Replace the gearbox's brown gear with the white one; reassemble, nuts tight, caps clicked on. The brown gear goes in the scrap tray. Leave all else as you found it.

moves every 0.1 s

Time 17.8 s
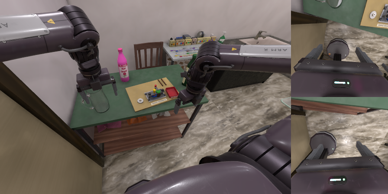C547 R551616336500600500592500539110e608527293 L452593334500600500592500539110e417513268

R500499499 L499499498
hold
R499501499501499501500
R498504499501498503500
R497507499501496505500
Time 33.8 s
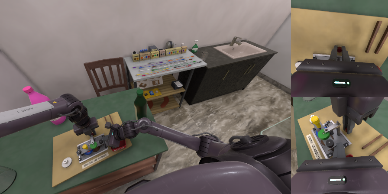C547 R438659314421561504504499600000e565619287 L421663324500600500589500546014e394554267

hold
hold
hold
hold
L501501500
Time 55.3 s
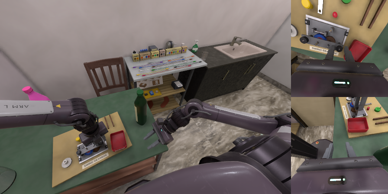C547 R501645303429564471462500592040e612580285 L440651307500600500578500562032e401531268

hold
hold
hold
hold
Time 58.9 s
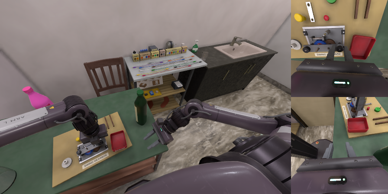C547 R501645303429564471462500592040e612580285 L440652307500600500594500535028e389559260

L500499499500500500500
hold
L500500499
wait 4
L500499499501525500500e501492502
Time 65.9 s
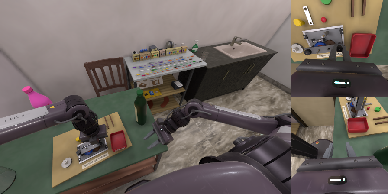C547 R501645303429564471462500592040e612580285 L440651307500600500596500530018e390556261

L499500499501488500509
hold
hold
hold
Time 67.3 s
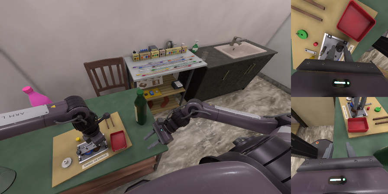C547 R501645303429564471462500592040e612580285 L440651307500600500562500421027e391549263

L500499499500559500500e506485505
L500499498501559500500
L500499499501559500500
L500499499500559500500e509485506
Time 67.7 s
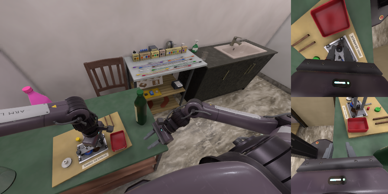C547 R501645303429564471462500592040e612580285 L441651307500600500477500403027e393543264

L499499499500559500500
L499499499501559500500
L499500498501559500500
L499500498500559500500e505494503
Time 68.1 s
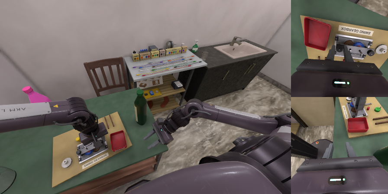C547 R501645303429564471462500592040e612580285 L440651307500600500409500458027e397537266

L500499499500559500500e504499503
L500499500501558500500e503499502
L500499499501559500500e501502501
L500500498500559500500
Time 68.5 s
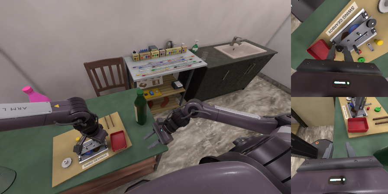C547 R501645303429564471462500592040e612580285 L441651307500600500410500544027e397536266

L499500498500559500500e501501501
L499499499501559500500e496505498
L499500499500559500500e499502500
L500499499500559500500e502501502
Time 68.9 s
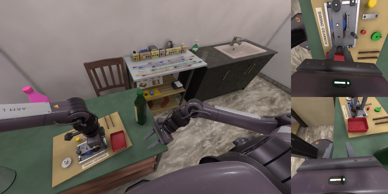C547 R501645303429564471462500592040e612580285 L440651307500600500479500598027e397536266

L500499499500559500500
L500500499500559500500
L500499499501556500500
L499499499500541500500
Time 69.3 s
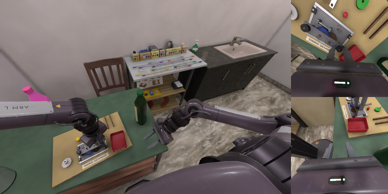C547 R501645303429564471462500592040e612580285 L441651307500600500562500579027e400532267

L499499499500524500482
L500499499500511500500
L499500498
hold
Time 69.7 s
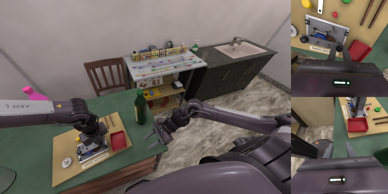C547 R501645303429564471462500592040e612580285 L441651307500600500578500563019e402531268

hold
hold
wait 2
L499500499501475500500
L499500499500450500500
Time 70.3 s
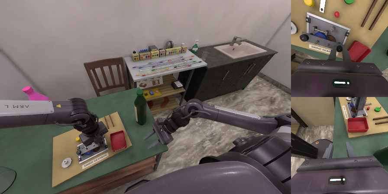C547 R501645303429564471462500592040e612580285 L440651307500600500567500574019e400532268

L499500499500442500500
L499500499500441500500
L499500499500441500500
L499500499500441500500
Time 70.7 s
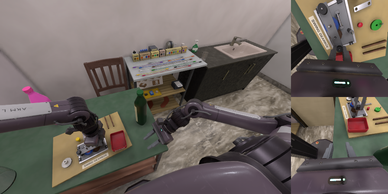C547 R501645303429564471462500592040e612580285 L440651307500600500485500599019e395539266

L499500499500441500500
L499500499500441500500e494514497
L499500499500441500500
L499500498500441500500
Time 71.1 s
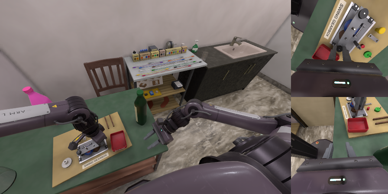C547 R501646303429564471462500592040e612581285 L440651307500600500413500550019e392546264

L499500498500441500500
L499500499500441500500e498512498
L500500499500441500500
L500500498500441500500
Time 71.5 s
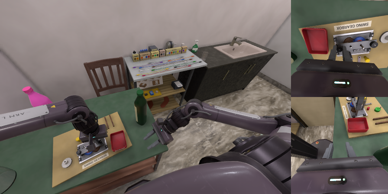C547 R501645303429564471462500592040e612580285 L440651307500600500407500463019e390552262

L500500498500441500500
L500500499500442500500e499511498
L500500499500441500500e500500500
L500500499500441500500e501500501
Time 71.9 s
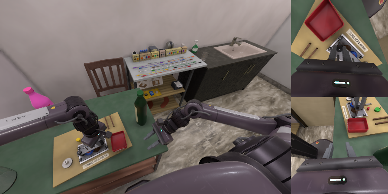C547 R501646303429564471462499592040e612581285 L441652307500600500471500404019e390556261

L500500499500441500500e500499501
L500500499500441500500e500500500
L500500499500441500500e500501500
L499500499500441500500e500497500
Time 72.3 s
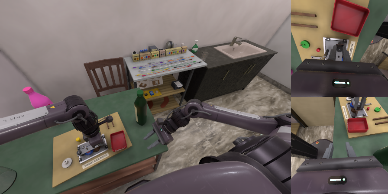C547 R501646303429564471462499592040e612581285 L441652307500600500557500418019e390556261

L499500499500442500500
L499500499500441500500e500501500
L499500499500441500500e500499500
L499500499500444500500
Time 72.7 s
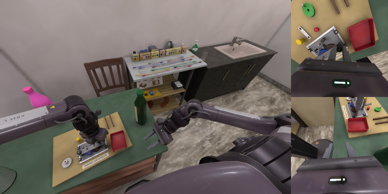C547 R501646303429564471462500592040e612581285 L440652307500600500600500492019e390557261

L499500499500458500500
L499500499500475500510
L499500499500489500509
hold
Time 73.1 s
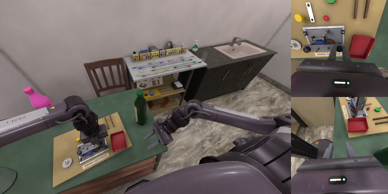C547 R501646303429564471462500592040e612581285 L440652307500600500593500536019e389560261

hold
hold
hold
hold
hold
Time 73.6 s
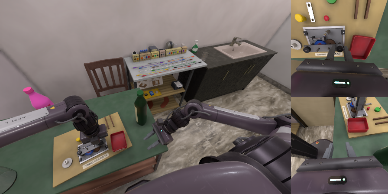C547 R501646303429564471462500592040e612581285 L440652307500600500594500535028e389560261

L500499499501525500500
L500499499501550500500
L500499498500558500500e503488505
L500499499500559500500
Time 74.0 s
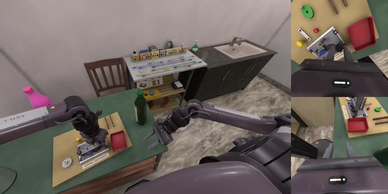C547 R501646303429564471462500592040e612580285 L441651307500600500594500466028e390556261

L499499499500559500500
L499499499500559500500e505487505
L500500498500559500500
L500500499501559500500
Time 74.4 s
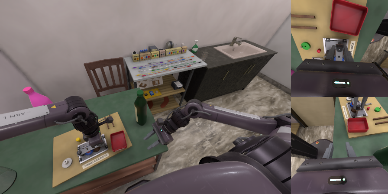C547 R501646303429564471462500592040e612581285 L441652307500600500532500405028e391551263

L500500499501559500500e506487505
L499499499500559500500
L499499499500559500500
L500499499501559500500e506485504
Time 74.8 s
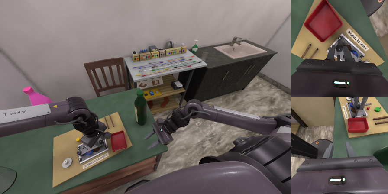C547 R501646303429564471462500592040e612581285 L441652307500600500446500416028e393545264

L500499499501559500500
L499499499500558500500
L500500499500558500500e509484505
L500499499501559500500e508489504
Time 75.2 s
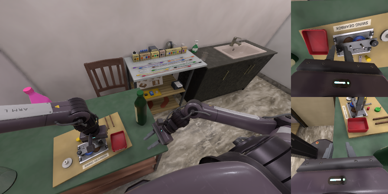C547 R501646303429564471462500592040e612581285 L441652307500600500401500489028e397538266

L500499499501559500500e504495502
L499500498500559500500e501501501
L499499499500559500500e501499501
L500499499500559500500e501500501
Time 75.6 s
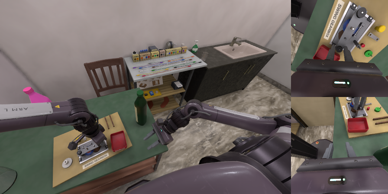C547 R501646303429564471462500592040e612581285 L440652307500600500430500571028e398537267

L500499499500559500500e500504501
L500500499500559500500e500503501
L499500499501559500500e500501500
L499500498501559500500
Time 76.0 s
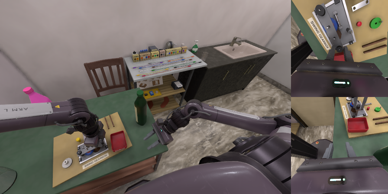C547 R501646303429564471462500592040e612581285 L440652307500600500512500599028e397537267

L500499498500559500500
L500499499500556500500
L500499499500541500500
L499499499500524500482
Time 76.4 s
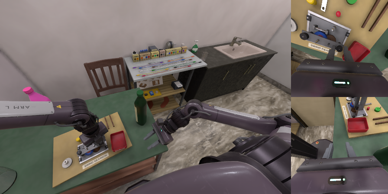C547 R501646303429564471462500592040e612581285 L441652307500600500574500567028e401532268

L499499499500511500500
L499500499
hold
hold
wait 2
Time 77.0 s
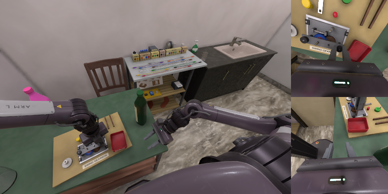C547 R501646303429564471462500592040e612581285 L440652307500600500578500563018e402531268

hold
L499500499500478500500
L499499499500455500500
L499499499500447500500
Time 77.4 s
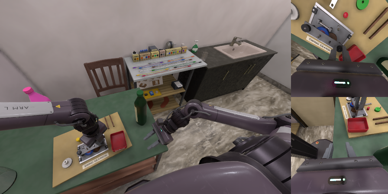C547 R501646303429564471462500592040e612581285 L440652307500600500544500590018e399534267

L499499499500446500500
L499499499500446500500
L499498499500447500500
L500498499500447500500
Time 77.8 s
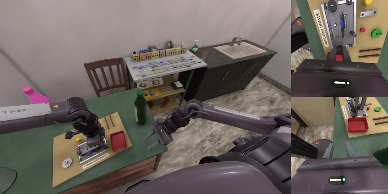C547 R501646303429564471462500592040e612581285 L440652307500600500465500594018e395541265

L500498499500446500500
L500498499500447500500e496511498
L500498499500447500500
L500497499500446500500
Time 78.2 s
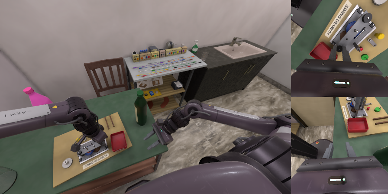C547 R501647303429564471462500592040e612581285 L441652307500600500408500539018e392547264

L500497499500447500500
L500497499500447500500
L499497499500449500500e497507498
L499497499500462500500
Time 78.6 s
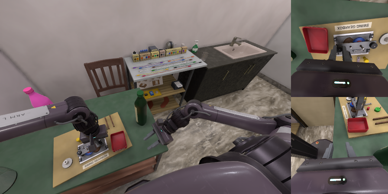C547 R501647303429564471462500592040e612581285 L441652307500600500407500464018e391552262

L499497499500476500500
L499497499500488500500
hold
hold
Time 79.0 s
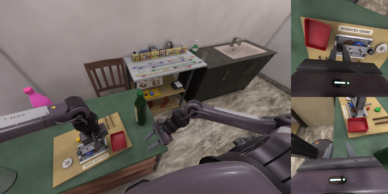C547 R501647303429564471462500592040e612581285 L441652307500600500413500450018e390553262

L500497499500478500500
L500497499500455500500
L499497499500448500500
L499497499500447500500e499499499
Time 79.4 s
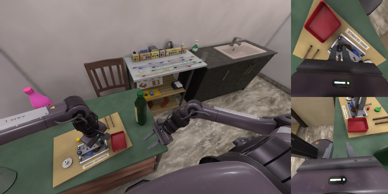C547 R501647303429564471462500592040e612581285 L441652307500600500460500408018e390557261

L499497499500447500500e501494502
L499497499500447500500e501497501
L499497499500446500500e500498500
L499497499500446500500
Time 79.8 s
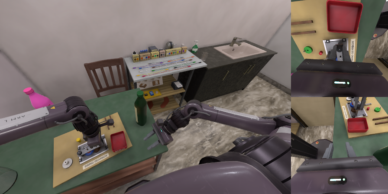C547 R501647303429564471462500592040e612581285 L441652307500600500540500408018e390556261

L499497499500446500500e501497502
L499497499500447500500
L499497499500447501500e500500500
L499497499500447500500e500496500
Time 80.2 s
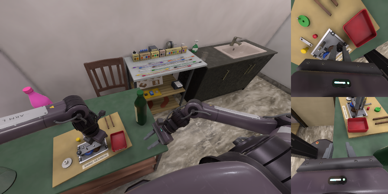C547 R501646303429564471462500592040e612581285 L441652307501600500594499466018e390556261

L499497499500446500500
L499497499500449501500e501505501
L499497499500462501500
L500497499500477500500
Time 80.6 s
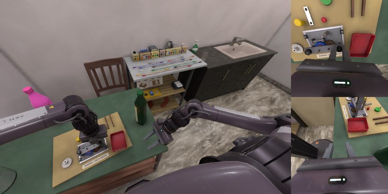C547 R501646303429564471462500592040e612581285 L441651307501600500595500530018e389557261

L500497499500489500500
hold
hold
L500499499500500501500
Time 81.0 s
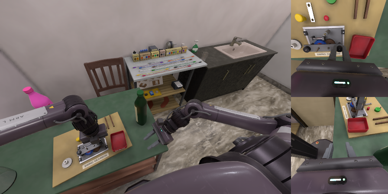C547 R501646303429564471462500592040e612581285 L441651307501600500594499535018e389558260

L500500499500500501510
L499500498
L499500498
hold
